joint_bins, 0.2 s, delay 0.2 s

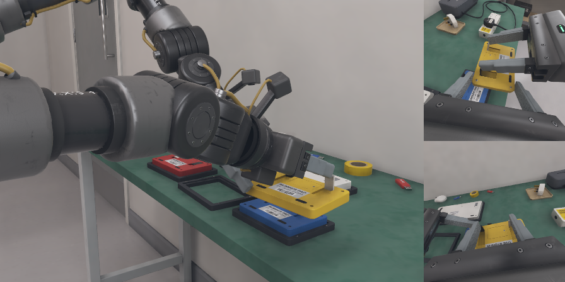R joints 81 -14 -89 52 -19 -15 -93, 683 285 129, 55 74 -40, 80 -60 -1, 63. L joints -54 134 21 110 3 -8 -74, 625 303 103, 64 -43 -64, -59 -80 -5, 90. Torso joints 589. Camera 685 -364 323, -21 95 -24, 98 22 0

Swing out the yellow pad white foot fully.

129 126 128 125 125 129 129 147 128 128 128 128 128 128 128 184 128
